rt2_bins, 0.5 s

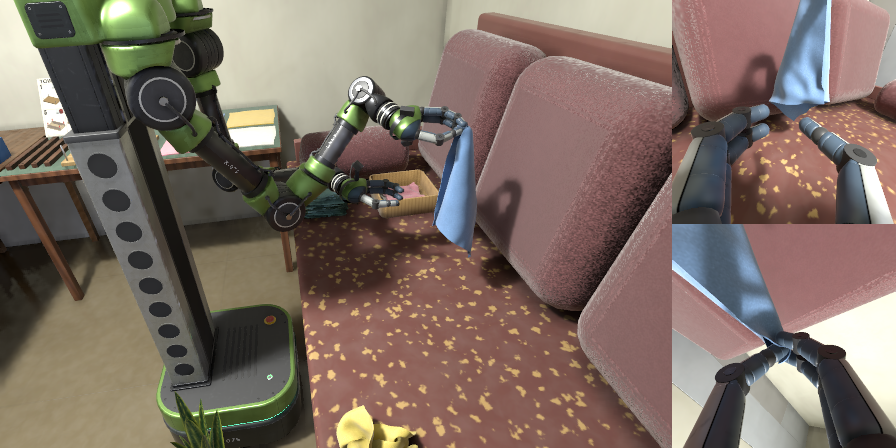R 695 -220 1128, 92 -39 -7, 38 80 47, 0, tips 0 -3 144, 12 0 145, -12 3 147. L 583 -122 911, 89 -46 -8, -46 -89 0, 32, tips 0 25 145, 12 -24 147, -12 -24 147. Base. Camera 322 -1043 1454, 9 83 -55, 99 -14 -5

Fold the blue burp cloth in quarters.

0 128 128 128 128 128 128 255 128 128 128 128 128 128 128 128 128 128 128 128 128 128 128 190 128 128 128 128 128 128 128 128 128 128 128 128
